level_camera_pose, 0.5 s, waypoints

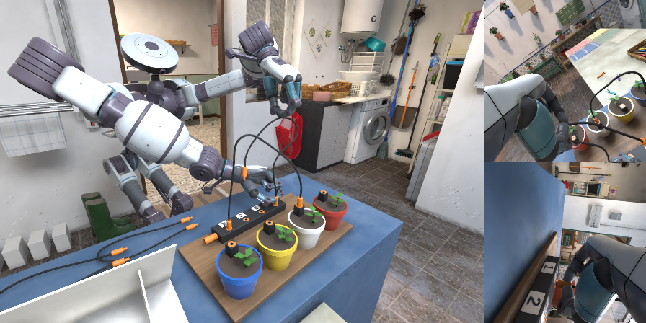R 114 392 623, 69 45 -56, 67 -10 74, 0, tips 24 44 132, 28 69 134, 9 56 79. L 115 140 639, 11 98 -14, -58 18 79, 0, tips 24 -48 134, 28 -64 136, 9 -56 79. Base. Camera 455, 0 39 92, 100 0 0
R528598406569545444567490574000t500500500i500500500m500500500 L529535410511598486442518579000t500500500i500500500m500500500 B500500500

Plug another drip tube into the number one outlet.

R528602405569546444567490574000t504519490i503482490 L529535409511598486442518579000t504477485i505521484
